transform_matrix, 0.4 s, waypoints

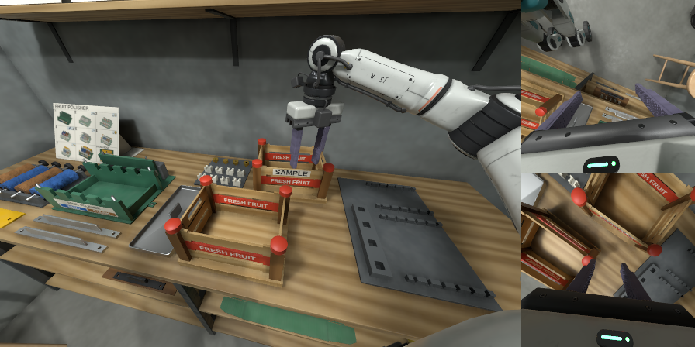R 512 -296 250, 2 0 -100, -3 -100 -1, 60. L 381 380 298, 0 0 -100, 0 100 0, 128. Base. Camera 152 -30 527, 75 -27 -60, -34 -94 0
right matrix: 0.999 -0.030 0.024 0.512 -0.030 -1.000 0.005 -0.296 0.024 -0.005 -1.000 0.250; gripper: 0.060
left matrix: -1.000 0.000 0.001 0.381 0.000 1.000 0.000 0.380 -0.001 0.000 -1.000 0.298; gripper: 0.128
base: 0.000 0.000 0.000

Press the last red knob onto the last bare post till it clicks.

right matrix: 1.000 -0.030 0.004 0.501 -0.030 -1.000 0.002 -0.321 0.004 -0.003 -1.000 0.252
left matrix: -1.000 0.000 0.000 0.381 0.000 1.000 0.000 0.381 0.000 0.000 -1.000 0.297
